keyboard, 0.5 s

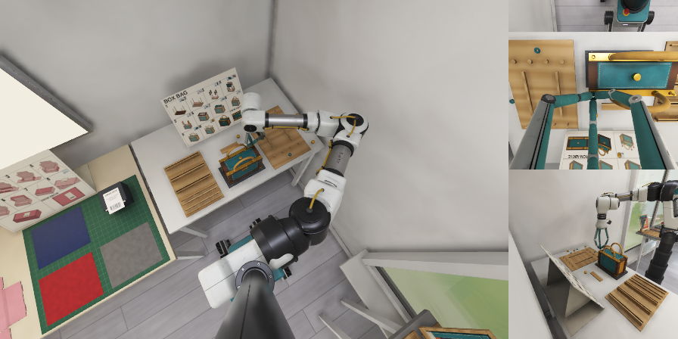R -15 971 521, -1 100 0, -100 -1 0, 6, tips 0 -8 198, 9 5 198, -9 4 199. Base. Camera 1134, 0 93 36, 100 0 0

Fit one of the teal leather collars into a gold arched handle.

> f12 x6
